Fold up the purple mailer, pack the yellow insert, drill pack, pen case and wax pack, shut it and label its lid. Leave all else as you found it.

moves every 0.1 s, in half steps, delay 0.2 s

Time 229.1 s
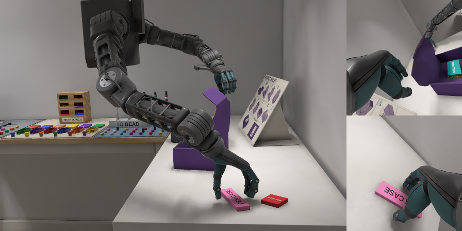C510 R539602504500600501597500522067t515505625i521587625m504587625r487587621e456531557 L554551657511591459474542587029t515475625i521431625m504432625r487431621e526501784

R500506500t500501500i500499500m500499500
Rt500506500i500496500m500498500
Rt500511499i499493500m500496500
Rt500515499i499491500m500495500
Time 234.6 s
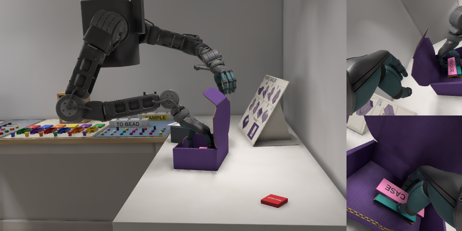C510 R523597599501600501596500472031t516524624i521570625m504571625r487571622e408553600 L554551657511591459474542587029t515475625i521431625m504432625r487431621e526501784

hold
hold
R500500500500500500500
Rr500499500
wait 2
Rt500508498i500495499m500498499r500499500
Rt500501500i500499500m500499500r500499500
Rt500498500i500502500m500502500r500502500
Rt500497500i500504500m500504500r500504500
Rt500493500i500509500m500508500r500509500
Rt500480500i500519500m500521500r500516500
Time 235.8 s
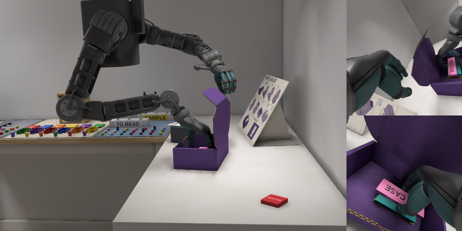C510 R523597599501600501596499472035t515522624i521572625m504572625r488572622e408553600 L554551657511591459474542587029t515475625i521431625m504432625r487431621e526501784

Rt500480500i500518500m500524499r500517500
Rm500514500r500513500
Rt500495500m500503500
hold
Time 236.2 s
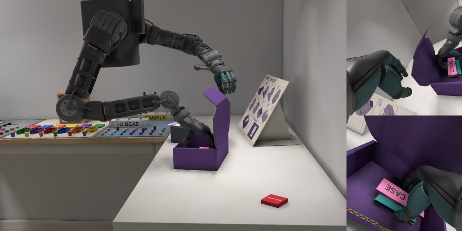C510 R523597599501600501596499472074t515503624i521591626m504594625r488590622e408553600 L554551657511591459474542587029t515475625i521431625m504432625r487431621e526501784

Rm500498500
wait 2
R499498498
R499488498498500501500
R499466498
R499444498
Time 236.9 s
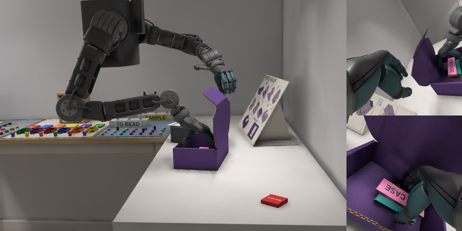C510 R523597599501600501596499472078t515500624i521593625m504594625r488594622e408553600 L554551657511591459474542587029t515475625i521431625m504432625r487431621e526501784

R498426491500502500500
R491424476
R480434449500504500500
R467452427500506500500
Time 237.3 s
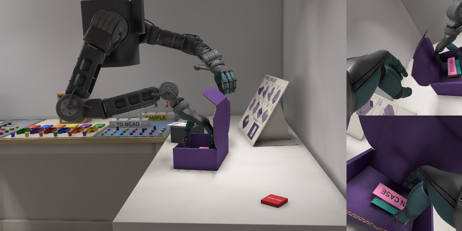C510 R522587598500600500596500471078t515500624i521593625m504594625r488594622e409553599 L554551657511591459474542587029t515475625i521431625m504432625r487431621e526501784

R459466407500510500500
R456474397501510502500
R455476393500510500500
R457478391500510500500
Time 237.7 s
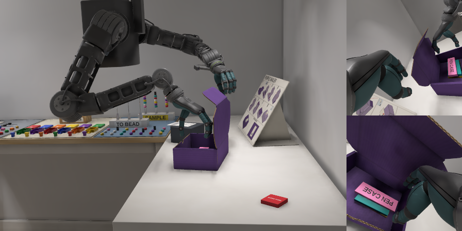C510 R516576585501600500594500467078t515500624i521593625m504594625r488594622e405549593 L554551657511591459474542587029t515475625i521431625m504432625r487431621e526501784

R468484393500512500500
R486490393498512501500
R515496393498514501500
R533504394498514501500
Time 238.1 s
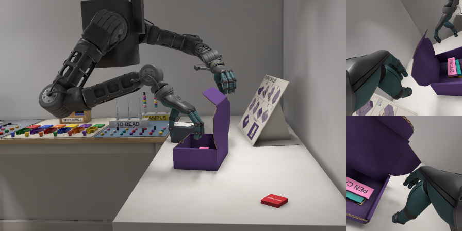C510 R508572564500600501592500461078t515500624i521593625m504594625r488594622e399543589 L554551657511591459474542587029t515475625i521431625m504432625r487431621e526501784

R546510394500516500500
R550512393499516498500
R553512393499516498500
R554512395498516501500
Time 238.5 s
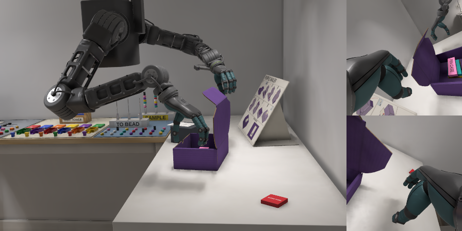C510 R513573542500600501588501452078t515500624i521593625m504594625r488594622e407544580 L554551657512591459474542587029t515475625i521431625m504432625r487431621e526501784

R554514398498516501500
R559516404499516498500
R569520419499516498500
R584526435497514500500
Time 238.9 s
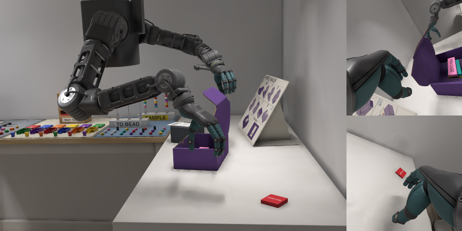C510 R524575521500600501582501443078t515500624i521593625m504594625r488594622e422543570 L554551657512591459474542587029t515475625i521431625m504432625r487431621e526501784

R599532454497512500500
R605536465499510498500
R608538472500510500500
R604540473500510500500
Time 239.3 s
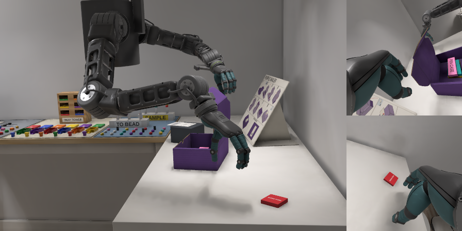C510 R539580507500600501576501435078t515500624i521593625m504594625r488594622e441541564 L554551657512591459474542587029t515475625i521431625m504432625r487431621e526501784

R592544478497510500500
R570550485
R543556493497504500500
R522554498
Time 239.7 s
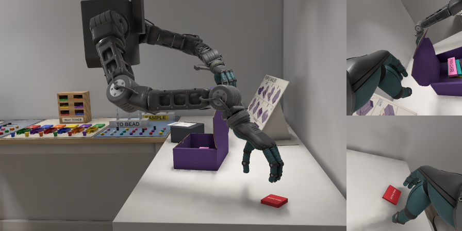C510 R560587501500600501571501430078t515500624i521593625m504594625r488594622e465537565 L554551657512591459474542587029t515475625i521431625m504432625r487431621e526501784

R507542502
R501528502
hold
hold
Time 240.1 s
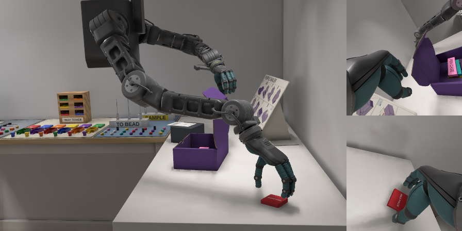C510 R565597500500600501570501428078t515500624i521593625m504594625r488594622e474534567 L554551657512591459474542587029t515475625i521431625m504432625r487431621e526501784

R501500502
hold
hold
hold
R499512493500498500500t500504500i500499500m500499500r500498500
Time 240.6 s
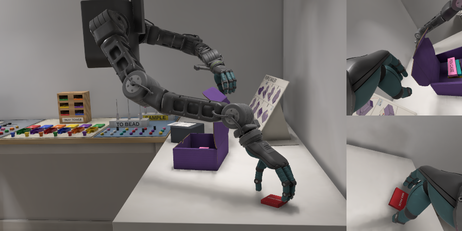C510 R566599500500600500570500428078t515500624i521593625m504594625r488594622e475534568 L554551657511591459474542587029t515475625i521431625m504432625r487431621e526501784

R500522487500496500500t500508500i500496500m500498500
R501526489t500501500i500499500
R502522496
R500516500
hold
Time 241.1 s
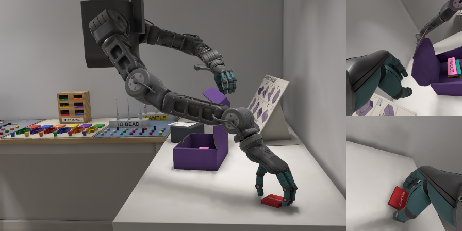C510 R566602498500600500571500430071t515506624i521591625m504592625r488592622e478532568 L554551657511591459474542587029t515475625i521431625m504432625r487431621e526501784

hold
Rm500501501
hold
Rt500506500i500495500m500495501r500496500
hold
Rt500506500i500495500m500495500r500496500
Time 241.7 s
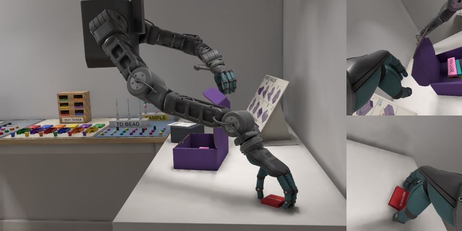C510 R566604498501600500571499430073t515502624i521592625m504590625r488592622e479532568 L554551657511591459474542587029t515475625i521431625m504432625r487431621e526501784

Rt500505500i500495500m500495500r500496500
Rt500505500i500495500m500495500r500495500
Rt500505500i500495500m500495500r500495500
Rt500504500i500495500m500495500r500495500
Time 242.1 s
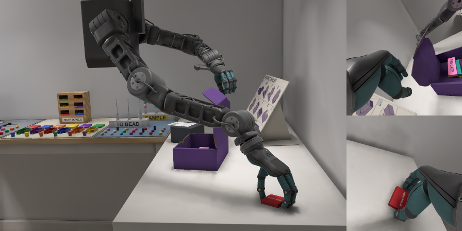C510 R566604498501600500571499430063t515509624i521585625m504587625r488587622e479532568 L554551657511591459474542587029t515475625i521431625m504432625r487431621e526501784

Rt500504500i500495500m500495500r500495500
Rt500504500i500495500m500495500r500495500
Rt500504500i500495500m500495500r500495500
Rt500504500i500495500m500495500r500495500
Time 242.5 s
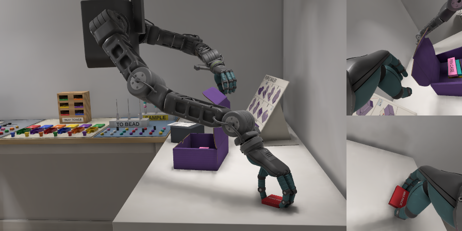C510 R566604498501600500571499430053t515513624i521581625m504582625r488580622e479532568 L554551657511591459474542587029t515475625i521431625m504432625r487431621e526501784

Rt500499500i500495500m500495500r500500499
Ri500495500m500501500
Ri500495500
Ri500494500r500501500
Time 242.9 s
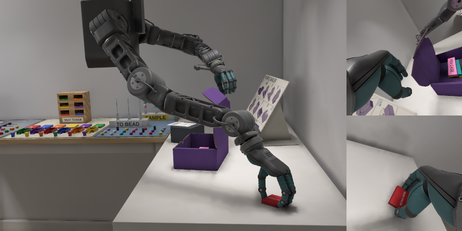C510 R566604498501600500571499430049t515513624i521578626m504577625r488577622e479532568 L554551657511591459474543587029t515475625i521431625m504432625r487431621e526501784

Rt500504500i500498500m500498500
Rt500510499i500495499m500496499
Rt501515498i500492498m500495499r500499500
Rt501515498i500491498
Ri500490498m500495499
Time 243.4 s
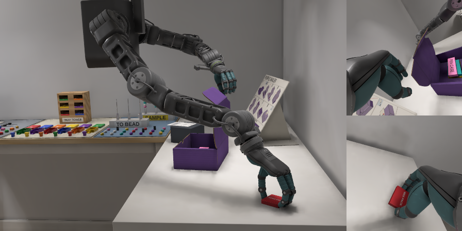C510 R566604498501600500571499430048t515514624i521577626m504577625r488578621e479532568 L554551657511591459474542587029t515475625i521431625m504432625r487431621e526501784

Ri500490499m500494499r500499500
hold
Rt500514498m500495499r500499500
R497504502
R498496504
R498484504501498502500
R495464507
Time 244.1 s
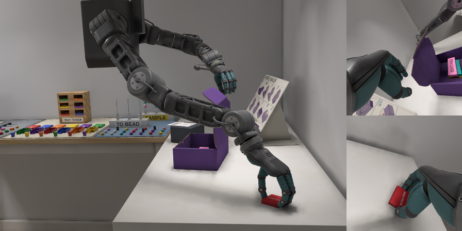C510 R566604498501600500571499430047t515515624i521576625m504577625r488577621e479532568 L554551657511591459474542587029t515475625i521431625m504432625r487431621e526501784

R489448509500498500500
R468446523500496500500
R443450538502492499500
R423458551502490499500
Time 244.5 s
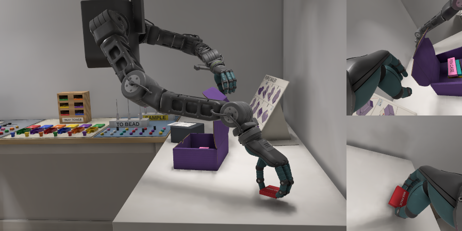C510 R565597499500600500572500430047t515515624i521576625m504577625r488577621e474534567 L554551657511591459474542587029t515475625i521431625m504432625r487431621e526501784

R413460557501490502500
R409462562501490502500
R410464567501488502500
R416468575502488499500
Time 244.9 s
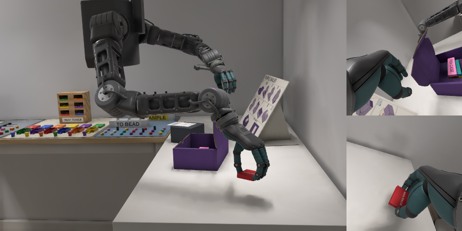C510 R549587510500600500576500435047t515515624i521576625m504577625r488577621e452542566 L554551657511591459474542587029t515475625i521431625m504432625r487431621e526501784

R427472584502488499500
R438476596503488500500
R448480601501486502500
R450482604501486502500
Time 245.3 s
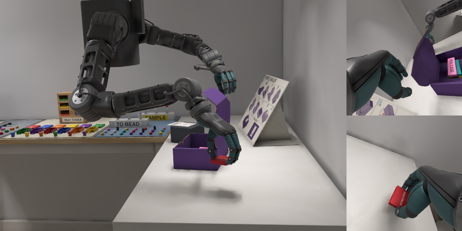C510 R533581525501600500581499442047t515515624i521576625m504577625r488577621e430544569 L554551657511591459474542587029t515475625i521431625m504432625r487431621e526501784

R450482604501488502500
R450480607503488500500
R451480606501486502500
R451480606500486500500
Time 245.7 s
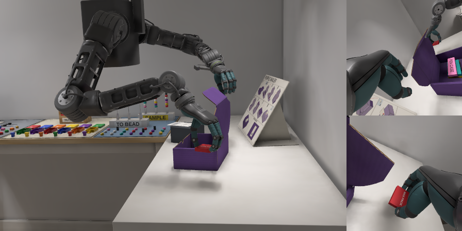C510 R523577546500600500586500449047t515515624i521576625m504577625r488577621e416545576 L554551657511591459474542587029t515475625i521431625m504432625r487431621e526501784

R453482604500488500500
R463486607503488500500e454490532
R478492607503488500500
R504502607500488500500t501515498r500498500
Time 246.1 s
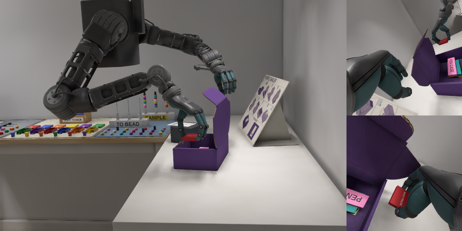C510 R513573567501600500590499457047t515515624i521576625m504577625r488577621e404545585 L554551657511591459474542587029t515475625i521431625m504432625r487431621e526501784

R525510608500490500500
R539516607501492502500
R547516606501492502500
R547518606500492500500
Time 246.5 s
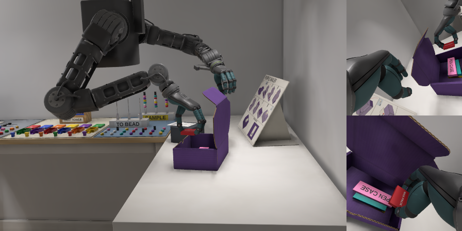C510 R515574589501600500593500464047t515515624i521576625m504577625r488577621e402546590 L554551657511591459474542587029t515475625i521431625m504432625r487431621e526501784

R545520607500492500500
R543522602500492500500
R541526593502492499500
R531536570
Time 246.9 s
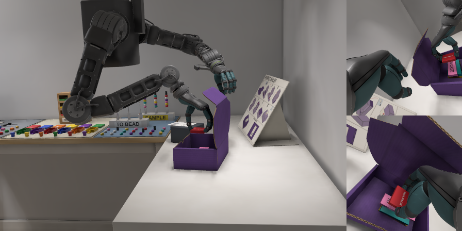C510 R523577607500600500595500468047t515515624i521576625m504577625r488577621e414554595 L554551657511591459474542587029t515475625i521431625m504432625r487431621e526501784

R519550546
R506564521500498500500
R501570507
R497570500
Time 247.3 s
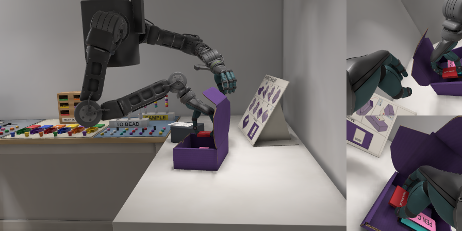C510 R530585623500600500596500471047t515515624i521576625m504577625r488577621e421558602 L554551657511591459474542587029t515475625i521431625m504432625r487431621e526501784

R500564500
R500550500
R500536500e498498494
R499522498
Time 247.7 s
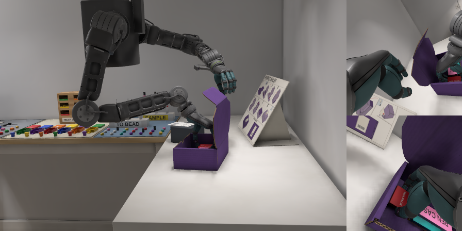C510 R530599623500600500596500472047t515515624i521576625m504577625r488577621e419558603 L554551657511591459474542587029t515475625i521431625m504432625r487431621e526501784

R500512497
hold
R500502500
hold
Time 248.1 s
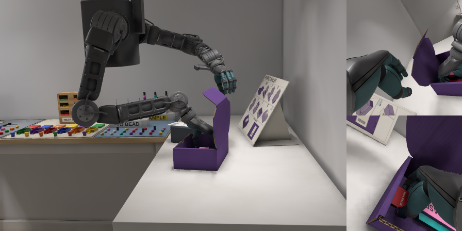C510 R530603623501600500596500472047t515514624i521576625m504576625r488577621e418557603 L554551657511591459474542587029t515475625i521431625m504432625r487431621e526501784

hold
Rt501508500i500495500m500498500r500499500
Rt500501500i500500501m500500501r500501500
Rt500498500i500502500m500502500r500502500
Rt500497500i500505500m500505500r500505500
Rt500491500i500513500m500512500r500511500
Rt500491500i500515500r500510500
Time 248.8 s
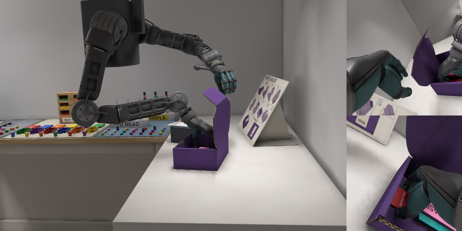C510 R530603623501600500596499472049t515512624i521576626m504577626r488577621e418557602 L554551657511591459474542587029t515475625i521431625m504432625r487431621e526501784

Rt500495500i500514499m500509500
Rt500500499i500509499m500506500
Rt500502500i500500499m500506500
Ri500496500
